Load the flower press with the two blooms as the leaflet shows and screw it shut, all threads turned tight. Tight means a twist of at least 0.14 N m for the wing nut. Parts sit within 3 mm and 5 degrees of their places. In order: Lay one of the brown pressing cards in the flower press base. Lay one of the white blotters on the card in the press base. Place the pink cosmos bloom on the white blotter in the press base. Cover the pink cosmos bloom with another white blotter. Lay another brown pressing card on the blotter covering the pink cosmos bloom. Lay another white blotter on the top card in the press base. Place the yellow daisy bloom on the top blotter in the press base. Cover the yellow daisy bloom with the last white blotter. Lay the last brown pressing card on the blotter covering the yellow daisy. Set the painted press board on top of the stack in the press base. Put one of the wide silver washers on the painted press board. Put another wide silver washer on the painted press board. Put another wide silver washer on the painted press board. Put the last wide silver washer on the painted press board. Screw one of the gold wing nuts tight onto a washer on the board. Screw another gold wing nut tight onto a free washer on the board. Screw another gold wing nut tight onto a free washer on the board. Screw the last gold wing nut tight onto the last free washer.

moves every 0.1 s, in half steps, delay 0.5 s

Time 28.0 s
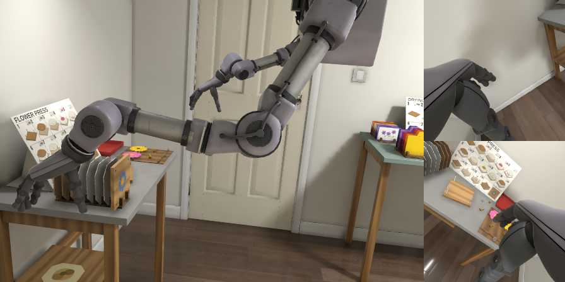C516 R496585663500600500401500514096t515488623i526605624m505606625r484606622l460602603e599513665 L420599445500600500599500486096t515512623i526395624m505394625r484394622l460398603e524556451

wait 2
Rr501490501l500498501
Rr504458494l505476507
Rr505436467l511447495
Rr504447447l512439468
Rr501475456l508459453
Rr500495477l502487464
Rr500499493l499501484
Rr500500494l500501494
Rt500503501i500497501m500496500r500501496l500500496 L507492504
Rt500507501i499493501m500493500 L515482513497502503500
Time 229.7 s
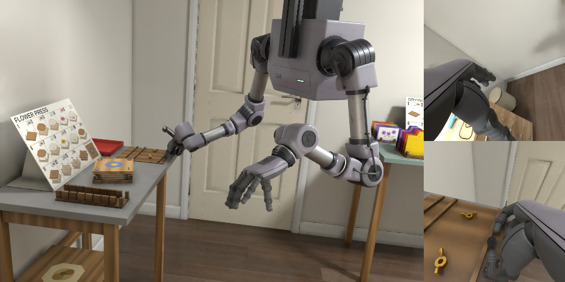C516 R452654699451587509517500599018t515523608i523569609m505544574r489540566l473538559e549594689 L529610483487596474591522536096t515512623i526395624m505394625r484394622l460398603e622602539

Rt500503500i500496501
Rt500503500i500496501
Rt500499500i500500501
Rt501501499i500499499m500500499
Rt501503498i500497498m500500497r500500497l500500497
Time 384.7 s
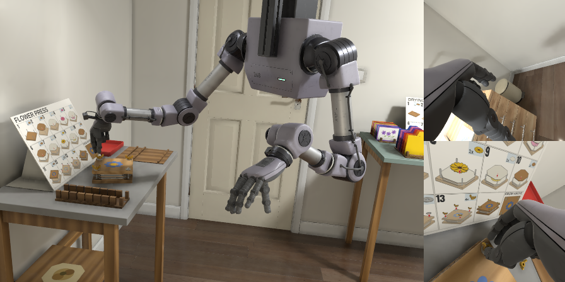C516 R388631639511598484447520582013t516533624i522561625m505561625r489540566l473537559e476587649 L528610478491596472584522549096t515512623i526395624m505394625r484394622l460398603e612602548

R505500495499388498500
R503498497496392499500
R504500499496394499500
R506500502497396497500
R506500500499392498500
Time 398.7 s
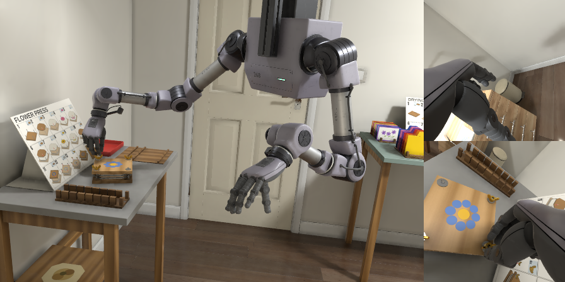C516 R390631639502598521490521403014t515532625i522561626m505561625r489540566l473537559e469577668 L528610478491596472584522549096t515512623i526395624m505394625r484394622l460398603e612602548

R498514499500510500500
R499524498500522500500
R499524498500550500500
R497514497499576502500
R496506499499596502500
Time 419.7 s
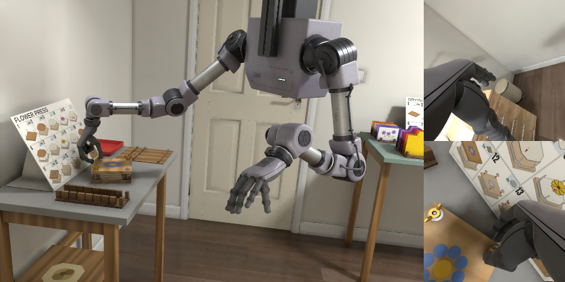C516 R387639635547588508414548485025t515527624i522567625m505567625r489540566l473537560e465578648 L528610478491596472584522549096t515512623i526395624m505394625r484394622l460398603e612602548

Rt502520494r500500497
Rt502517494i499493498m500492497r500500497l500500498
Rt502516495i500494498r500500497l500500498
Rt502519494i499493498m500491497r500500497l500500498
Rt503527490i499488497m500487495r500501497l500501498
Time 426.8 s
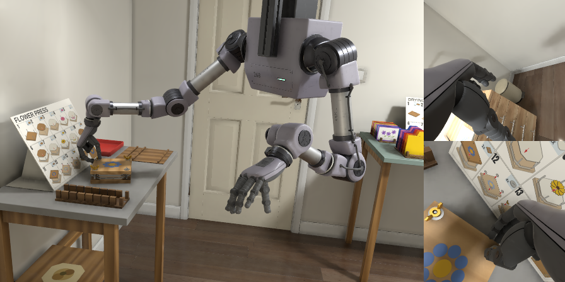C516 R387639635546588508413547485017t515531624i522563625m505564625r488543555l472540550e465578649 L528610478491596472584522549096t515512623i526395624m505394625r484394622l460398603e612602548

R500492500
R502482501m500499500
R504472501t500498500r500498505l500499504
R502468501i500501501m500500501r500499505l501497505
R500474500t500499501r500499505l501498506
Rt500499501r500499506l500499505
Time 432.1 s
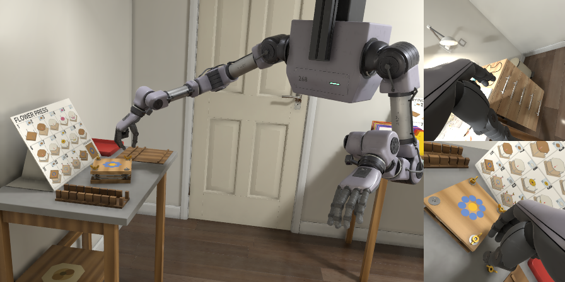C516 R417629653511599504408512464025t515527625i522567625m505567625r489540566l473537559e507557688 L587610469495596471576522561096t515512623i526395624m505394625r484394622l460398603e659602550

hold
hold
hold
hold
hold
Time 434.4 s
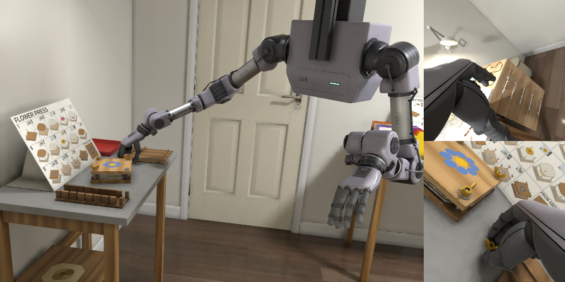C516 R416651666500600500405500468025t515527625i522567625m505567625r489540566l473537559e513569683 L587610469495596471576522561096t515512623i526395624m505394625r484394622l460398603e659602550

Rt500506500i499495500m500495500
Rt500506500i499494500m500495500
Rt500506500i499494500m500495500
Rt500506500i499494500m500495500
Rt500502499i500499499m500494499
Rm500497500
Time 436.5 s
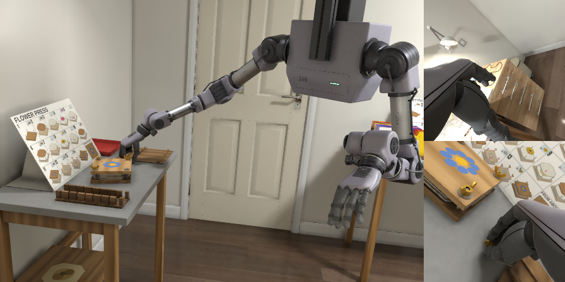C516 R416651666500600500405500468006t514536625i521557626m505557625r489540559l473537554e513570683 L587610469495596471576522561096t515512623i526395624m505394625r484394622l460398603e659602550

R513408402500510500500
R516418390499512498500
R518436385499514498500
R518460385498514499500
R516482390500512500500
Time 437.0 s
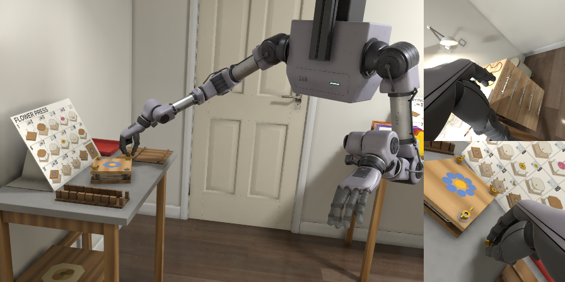C516 R417638660500600500405500470006t514536625i521557625m505557625r488542556l473539552e513561691 L587610469495596471576522561096t515512623i526395624m505394625r484394622l460398603e659602550

R515502400500510500500
R514522413500510500500
R510538441500508500500
R506546471
R502536494
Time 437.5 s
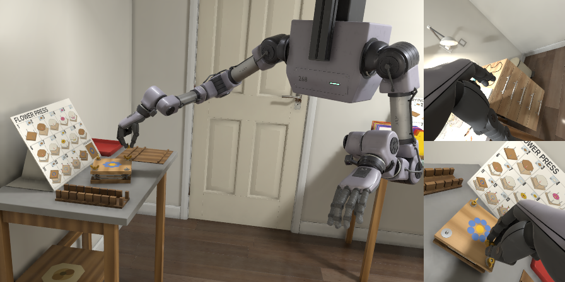C516 R421621631500600500402500481006t514536625i521557625m505557625r488543556l472539551e511564688 L587610469496596471576522561096t515512623i526395624m505394625r484394622l460398603e659602550

R499518502
hold
hold
hold
R498506499498506499500
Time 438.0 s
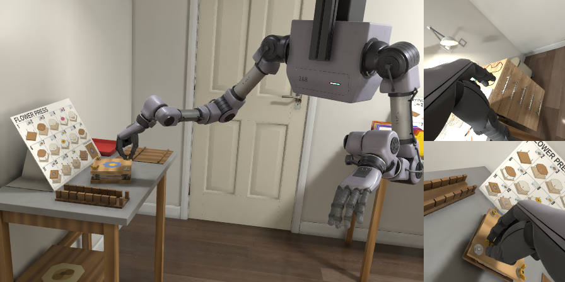C516 R424628615500600500401500487006t514536625i521557625m505557625r488543556l472539551e516585665 L587610469495596471576522561096t515512623i526395624m505394625r484394622l460398603e659602550

R499514498498514499500
R500520494498520499500
R498520491498520501500
R498520493498518501500t503513496m500494497l500501500
R499518498498512499500
R500516500
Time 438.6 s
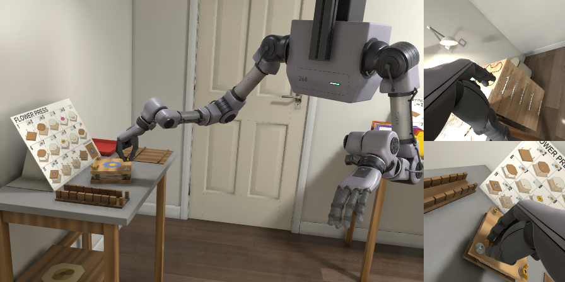C516 R424630616500600500401500489006t514536625i521557625m505557625r488543556l472539551e517586663 L587610469495596471576522561096t515512623i526395624m505394625r484394622l460398603e659602550

R500512500500502500500
hold
R500504500500504500500
R500502500500522500500
R500502500500546500500
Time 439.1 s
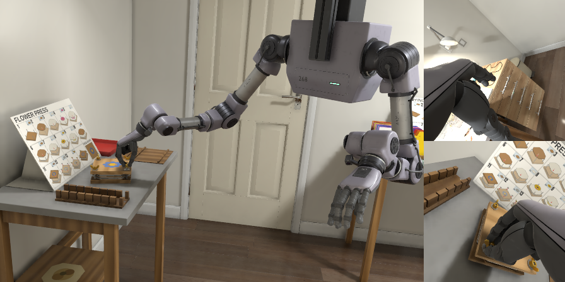C516 R423635614500600498400500504006t515536625i521557625m505557625r488543556l472540551e519590656 L587610469495596471576522561096t515512623i526395624m505394625r484394622l460398603e659602550

R500504500500572500500
R500502500500588500500
R500502500500586500500
R501502498502570501500
R500502500502542499500
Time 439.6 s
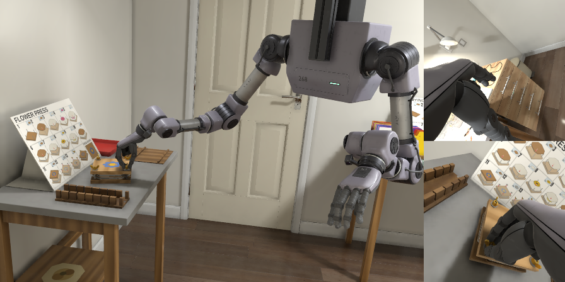C516 R423636614500600497401500511006t515536625i521557625m505556625r488543556l472540551e519591654 L587610469495596471576522561096t515512623i526395624m505394625r484394622l460398603e659602550

R500502500
hold
hold
R502502501500500500500t501507498i500497499m500497499
Rt499500500i500499500m500499500
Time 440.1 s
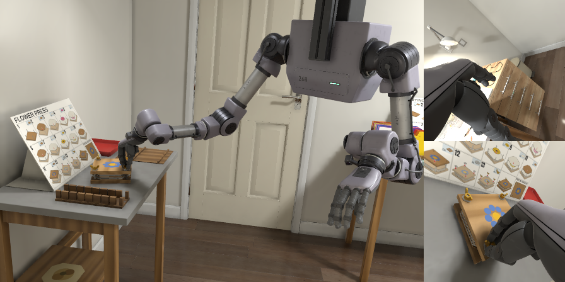C516 R423636614498600497429500570006t515536625i521556625m505557625r488543556l472540551e516592635 L587610469495596471576522561096t515512623i526395624m505394625r484394622l460398603e659602550

Rt500499500i500501500m500501500
hold
Rt501500500i500501500m500501500
Rt500499500i500501500m500502500
Rt500496500i500504500m500504500
hold
Rt500498500m500501500
Ri500501500r500498504l500499503
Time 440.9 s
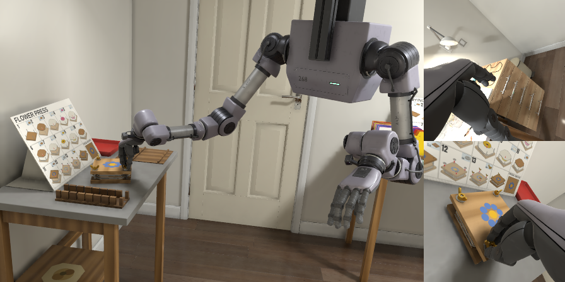C516 R423636614498600498434500575009t515534625i521558625m505558625r488543556l472540551e515591632 L587610469495596471576522561096t515512623i526395624m505394625r484394622l460398603e659602550

R496496499497508497500t500501499r500499505l500499504
R492492500494520490500r500499505l500499504
R489490501489536487500t500501499r500499506l500499504
R493490502487552488500m500501500l500499504
R498494506484564491500r500499504l500499504
R500498508483572493500l500499502
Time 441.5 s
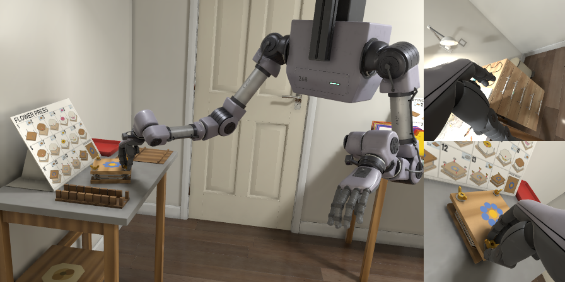C516 R423637614498600498434500575016t515530625i522562625m505561625r488543556l472540552e515591632 L587610469495596471576522561096t515512623i526395624m505394625r484394622l460398603e659602550

R500500508487572496500l500499501
R503500505494566498500m500499500
R502494501498530499500t501502500
R499486498500472500500t501504499i500498499
R499482498500424500500t501507499i500496499m500497499r500500498l500500498
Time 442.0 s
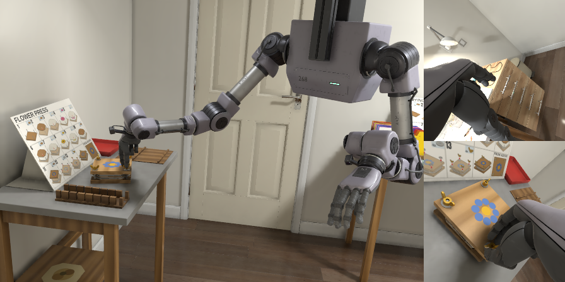C516 R422635614504599487466514593015t515532624i522562625m505561625r489541565l473538558e506585626 L587610469495596471576522561096t515512623i526395624m505394625r484394622l460398603e659602550

R499482496500398500500t501500500i500500501m500499500r500500501l500500501
R497486495500388500500t500498501i500501501l500500501
R498494493500386500500l500500501
R500498494500386500500m500501500
R502500494498388499500
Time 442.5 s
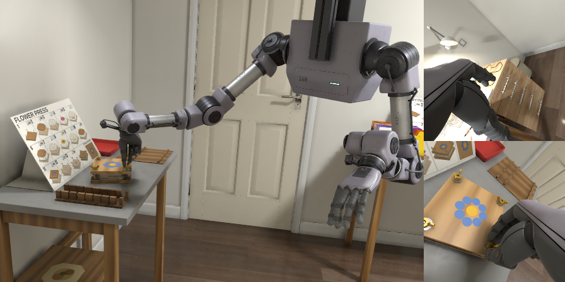C516 R422633615500598480497520598014t515532624i522561625m505562625r489540565l473537559e501580624 L587610469495596471576522561096t515512623i526395624m505394625r484394622l460398603e659602550

R504500495498386499500
R504500495498388501500
R505500495498388501500
R505500497498386499500
R504500499498390499500
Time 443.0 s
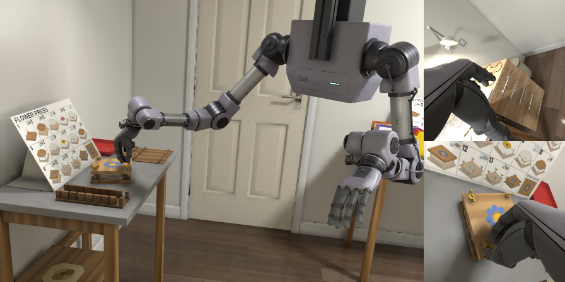C516 R422631614516598488424520562014t515532624i522561626m505561625r489540566l473537560e509587640 L587610469495596471576522561096t515512623i526395624m505394625r484394622l460398603e659602550

R504498499498394499500
R506498500498396499500
R506500502498396499500
R503500503499396498500
R503498505499396498500
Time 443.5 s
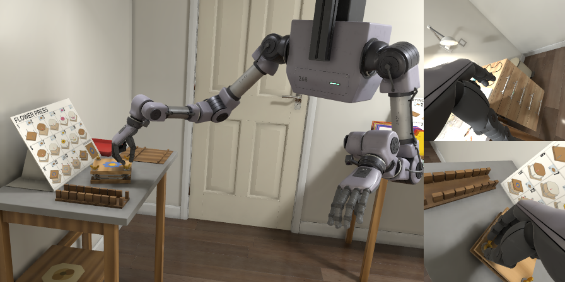C516 R423631613518598509411520459014t515532625i522561626m505562625r489540566l473537559e508583657 L587610469495596471576522561096t515512623i526395624m505394625r484394622l460398603e659602550

R504498501498414499500
R502500499498456499500
R502502501
hold
hold
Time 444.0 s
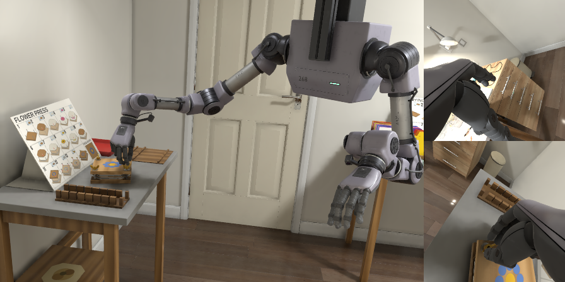C516 R424631614505598519472520406014t515532625i522561626m505562625r489540566l473537559e500576655 L587610469495596471576522561096t515512623i526395624m505394625r484394622l460398603e659602550

hold
hold
R499500502
hold
hold
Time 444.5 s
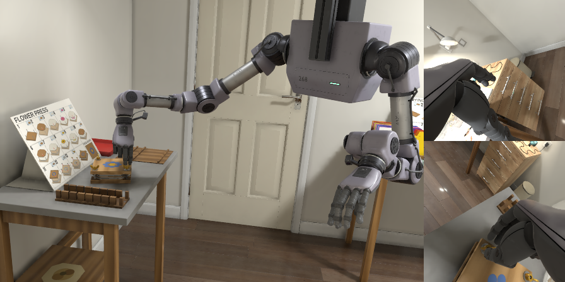C516 R425631614497598519518519404014t515532625i522561626m505562625r489540566l473537559e496573648 L587610469495596471576522561096t515512623i526395624m505394625r484394622l460398603e659602550

hold
R500514500502508501500
R498524499502522501500
R499524498502550501500
R497512497499576502500
R496506499499592502500
R496504499500598500500m500499500
R494502498500602500500
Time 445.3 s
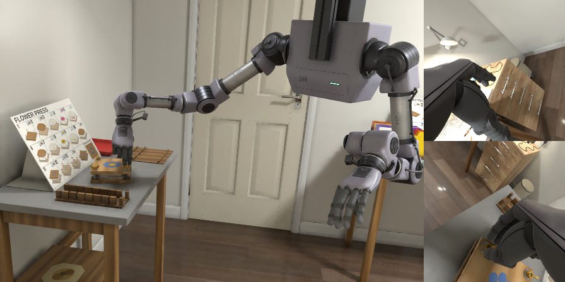C516 R424632614497598520514520403014t515532625i522561626m505562625r489540566l473537559e496573648 L587610469495596471576522561096t515512623i526395624m505394625r484394622l460398603e659602550

R494502500499606502500
R493502502499606502500
R495502503500610500500
R495500503500614500500m500498500
R495500503499614502500
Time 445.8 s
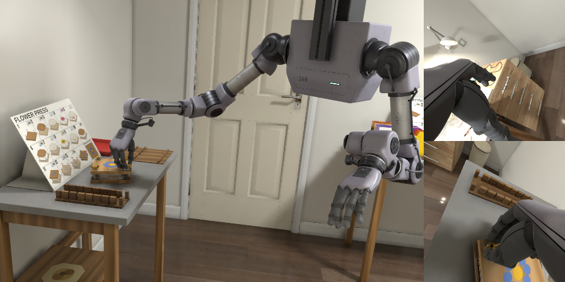C516 R424635614511598517446521419015t515531625i522561626m505562625r489540566l473537559e503579656 L587610469495596471576522561096t515512623i526395624m505394625r484394622l460398603e659602550

R496502505502616501500
R496500505502614501500t501502499
R498500506500616500500m500499499
R500500506500612500500
R500500506500614500500
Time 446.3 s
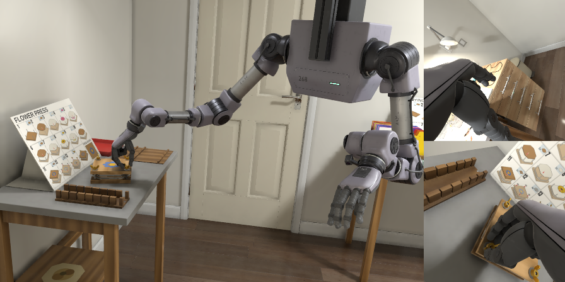C516 R422635614520598500402520499015t515531625i522561626m505562626r489540566l473537559e510586652 L587610469495596471576522561096t515512623i526395624m505394625r484394622l460398603e659602550

R501500504502612499500
R503500503502600499500t501503500
R501496502501578498500
R500490500501516498500t502503499
R499482498501452498500t502503499
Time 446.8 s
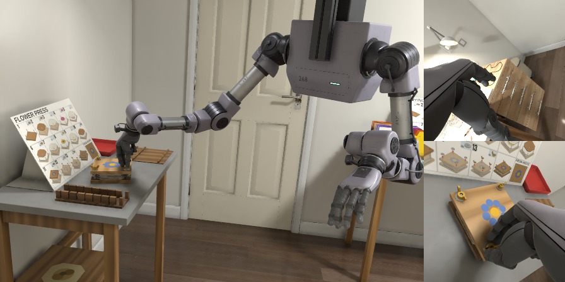C516 R422635615510598483447520582015t515531624i522561626m505561625r489540566l473537559e508587635 L587610469495596471576522561096t515512623i526395624m505394625r484394622l460398603e659602550

R499480498501410498500m500500501
R499484496498392499500t500499501
R498490493498386499500
R500498494500388500500t499498501
R500500494500386500500
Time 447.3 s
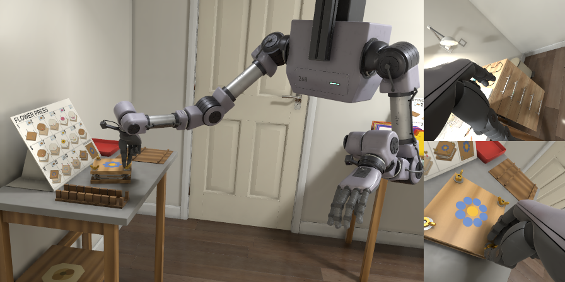C516 R421634615500598481496519598013t515533624i522561626m505561625r489540566l473537559e501579623 L587610469495596471576522561096t515512623i526395624m505394625r484394622l460398603e659602550

R502500492498386499500
R504500495498384499500
R505500495498384499500
R505500495499386498500
R505500497499390498500
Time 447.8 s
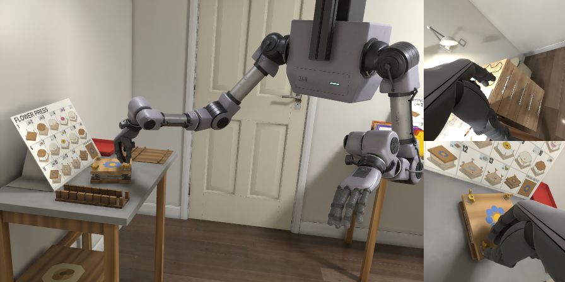C516 R422631614515598488423519561013t516533625i522561626m505561626r489540566l473537559e509587638 L587610469495596471576522561096t515512623i526395624m505394625r484394622l460398603e659602550

R504498499498394499500
R504498499496394499500
R504500501497394497500
R504500501499396498500
R503498503501394498500
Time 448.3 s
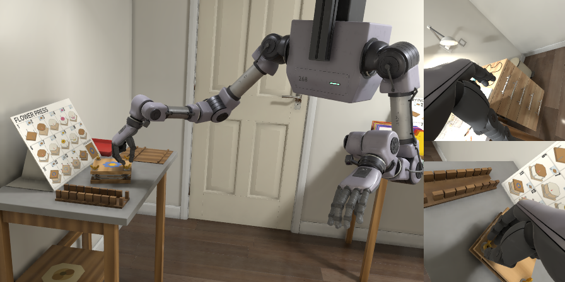C516 R423631613518598510412521458014t515532625i522561626m505561626r489540566l473537559e509584656 L587610469495596471576522561096t515512623i526395624m505394625r484394622l460398603e659602550

R505498504499400498500
R504498501498436499500
R502500499498474499500
hold
hold
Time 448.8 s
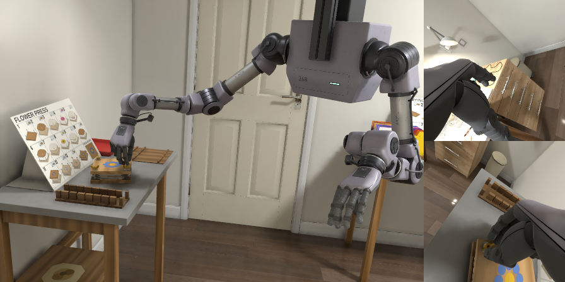C516 R424631614505598520473521406014t515532625i522561626m505561626r489540566l473537559e501576656 L587610469495596471576522561096t515512623i526395624m505394625r484394622l460398603e659602550

R498512499502512501500
R498524499502526501500
R498524499502552499500
R497512497500576500500
R494504498499592502500
